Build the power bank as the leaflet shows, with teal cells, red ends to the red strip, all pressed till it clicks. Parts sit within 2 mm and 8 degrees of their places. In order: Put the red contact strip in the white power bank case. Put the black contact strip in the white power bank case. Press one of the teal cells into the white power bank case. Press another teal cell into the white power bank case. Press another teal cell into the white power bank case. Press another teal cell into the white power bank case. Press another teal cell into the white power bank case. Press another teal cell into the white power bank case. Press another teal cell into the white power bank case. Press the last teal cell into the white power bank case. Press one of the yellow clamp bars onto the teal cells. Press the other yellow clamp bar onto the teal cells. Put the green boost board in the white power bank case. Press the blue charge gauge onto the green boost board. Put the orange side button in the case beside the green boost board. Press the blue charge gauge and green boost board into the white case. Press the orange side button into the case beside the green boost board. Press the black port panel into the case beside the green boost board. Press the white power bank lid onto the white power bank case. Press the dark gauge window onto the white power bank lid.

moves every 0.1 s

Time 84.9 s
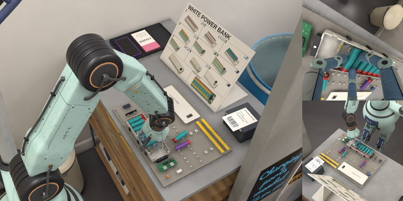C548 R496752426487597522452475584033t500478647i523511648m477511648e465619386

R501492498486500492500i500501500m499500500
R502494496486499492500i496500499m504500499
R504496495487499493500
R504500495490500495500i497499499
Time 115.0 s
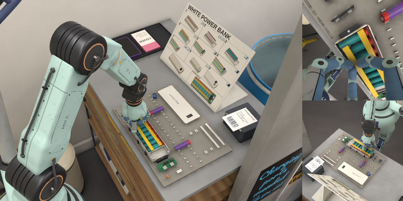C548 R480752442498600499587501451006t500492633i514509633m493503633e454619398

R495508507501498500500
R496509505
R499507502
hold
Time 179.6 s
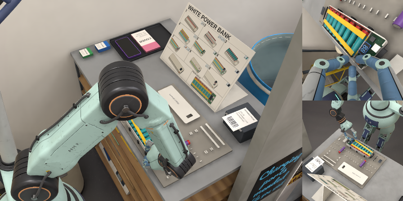C548 R494752411464574557538568437019t500482646i515509645m485508646e481627372

R500493501493500496500i506510503
R500496501488500494500i505507502
R501498501485501492500i505506502
R501498501485501491500i505505502
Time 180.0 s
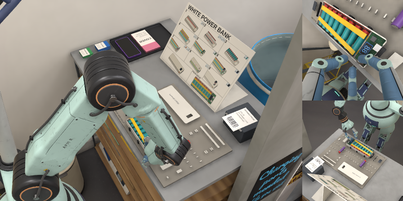C548 R494751411471584545543554428026t500480646i518514647m482510646e472621374

R501498501485500491500i502500500
R500499501485500491500i500498500
R499499502485501491500i498495499
R500499502485501491500i497496499
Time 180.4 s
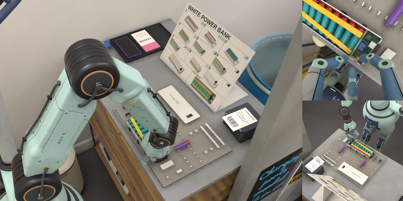C548 R494750411484595526549531418027t500480646i520513648m482510646e464616378

R500499502485500491500
R499500501485500492500i498498499
R499500501487501493500
R500499501490501494500
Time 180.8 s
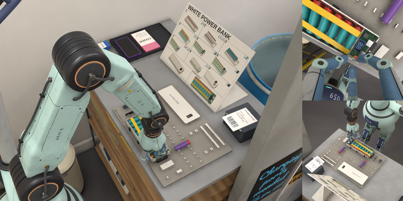C548 R495750410496600505551507414024t500480646i517510646m482510646e458614382

R500499501494500496500
R500500500497500498500
hold
hold
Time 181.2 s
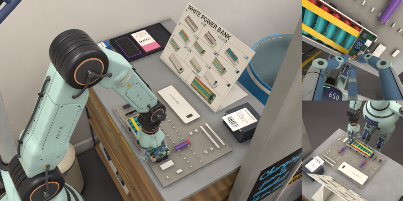C548 R495750411500600499551500414024t500480646i517510646m482510646e457614383

R501494500500493500500t500493500i506503500m495503500
R502490500500486500500t500492500i507504500m493504500
R502492501500477500500
R503497501500469500500m497502500
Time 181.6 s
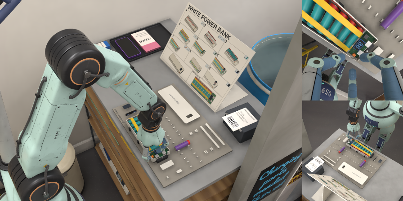C548 R495747411500600500567500426037t500473646i523513646m477513646e456613382

R503500501500466500500
R503500501500465500500
R504500502500466500500
R504500501500465500500
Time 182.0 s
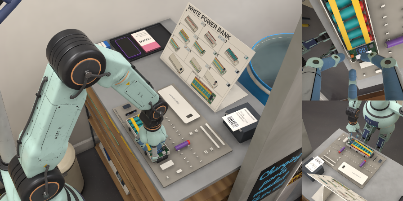C548 R497747411500600500595500469040t500472646i524514646m476514646e456613382

R503500501500465500500
R503500501500465500500
R503500501500465500500
R503500502500465500500
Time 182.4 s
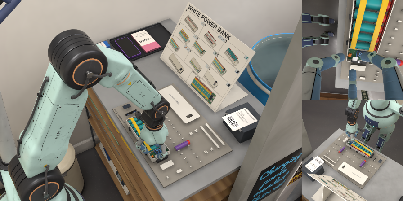C548 R498747412500600500598500522040t500472646i524514646m476514646e457614382

R503500502499465500500
R503500501499465500500
R503500501500465500500
R503500501500464500500
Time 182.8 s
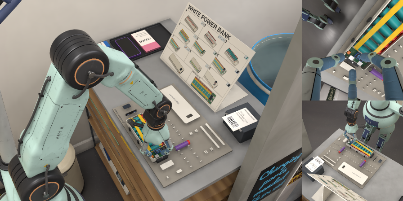C548 R500747412500600500573500568040t500472646i524514646m476514646e458614383

R504500501500465500500
R504500501500466500500
R503500501500465500500
R503500501500464500500
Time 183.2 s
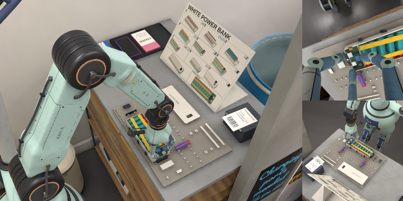C548 R501747413500600500528500596040t500472646i524514646m476514646e459615383

R503500501500465500500
R503500501500466500500
R503501502500466499500
R503501502500467499500
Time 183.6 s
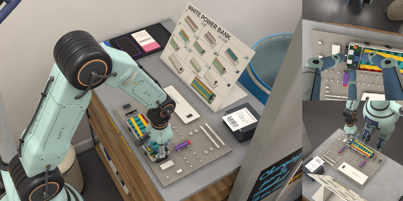C548 R502747413500600500477500597040t500472646i524514646m476514646e459615383

R503505501500473500500
R502508500500482500500
R501506500500491500500
hold
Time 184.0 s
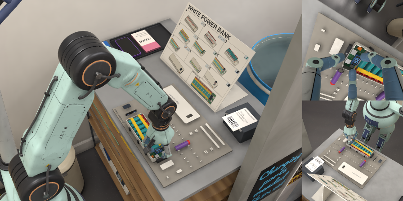C548 R503750414500600500449500586040t500472646i524514646m476514646e461617384

hold
R500504500501500498500
R500509501501500496500
R500509501501500496500
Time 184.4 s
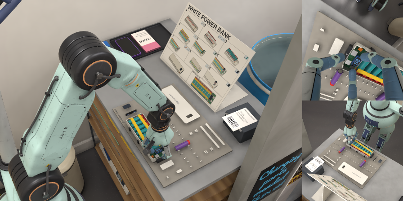C548 R503752414503600501449500586040t500472646i524514646m476514646e462617385

R499507500
R500504500
hold
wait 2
Rt500504500i496498500m503498501
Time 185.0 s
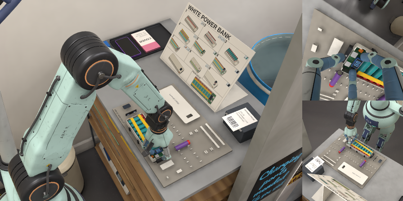C548 R503753414505600502449500586039t500472646i524514646m477514646e462617385

hold
Rt500504500i496498500
Rt500504500i501500500m504497500
Rt500504500i501500500m505497500
